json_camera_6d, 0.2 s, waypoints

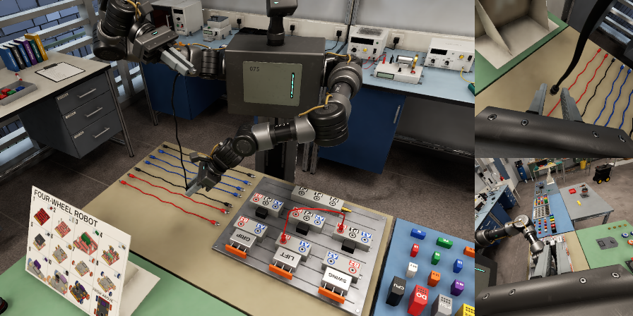R -126 -220 793, 77 63 -4, -49 56 -67, 11. L -161 105 1095, -67 58 46, -1 -63 78, 28. Base. Camera 940, -4 -78 -62
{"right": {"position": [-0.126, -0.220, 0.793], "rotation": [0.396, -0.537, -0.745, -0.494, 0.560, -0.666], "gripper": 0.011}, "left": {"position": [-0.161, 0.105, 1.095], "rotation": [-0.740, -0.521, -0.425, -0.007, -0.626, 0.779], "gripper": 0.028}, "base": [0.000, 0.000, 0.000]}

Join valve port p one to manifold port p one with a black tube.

{"right": {"position": [-0.126, -0.220, 0.793], "rotation": [0.396, -0.537, -0.745, -0.494, 0.560, -0.665], "gripper": 0.000}, "left": {"position": [-0.162, 0.106, 1.095], "rotation": [-0.740, -0.522, -0.425, -0.007, -0.626, 0.780], "gripper": 0.028}, "base": [0.000, 0.000, 0.000]}
